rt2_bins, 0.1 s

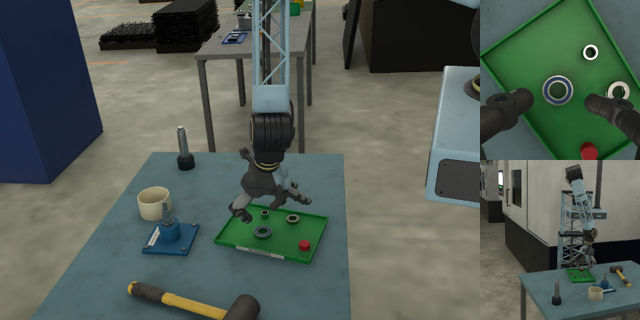R 553 -68 926, 22 -20 -95, -59 -81 3, 55, tips 0 -41 166, 30 122 159, 0 37 165, -30 122 159. Camera 170 774 1591, 40 -78 -48, -91 -41 -9

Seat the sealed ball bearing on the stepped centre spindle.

0 128 128 125 128 128 128 167 128 128 127 128 128 128 128 128 128 128 128 128
